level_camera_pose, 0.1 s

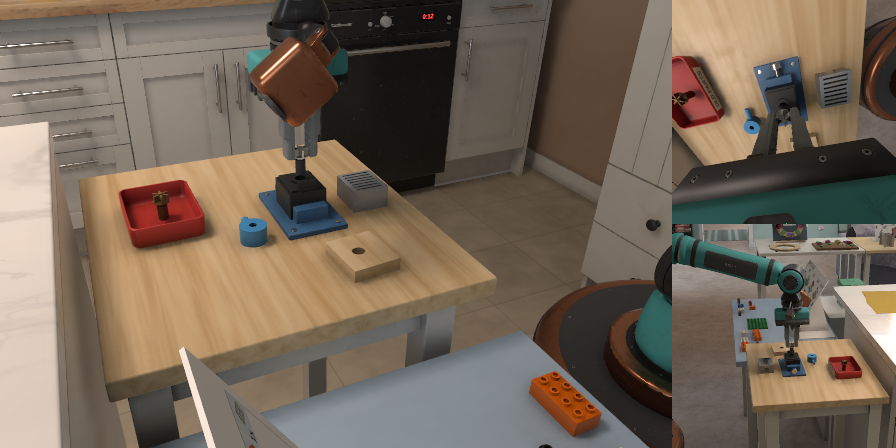R -44 284 700, 0 100 0, 92 0 40, 19. Camera 378, 0 49 87, 100 -1 0
R489571425500600500592500540019

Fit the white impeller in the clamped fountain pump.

R489571425500600500592500540000
